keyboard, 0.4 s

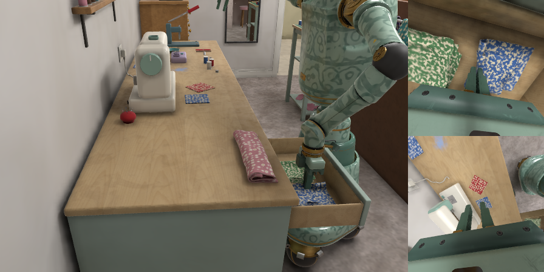R 81 174 1653, -26 97 0, 95 26 -17, 20. L 349 660 930, 0 100 -2, 7 -2 -100, 3. Base. Camera 686, 0 46 89, 100 0 0

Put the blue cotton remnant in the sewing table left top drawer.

L> a1 f4 w2 z2
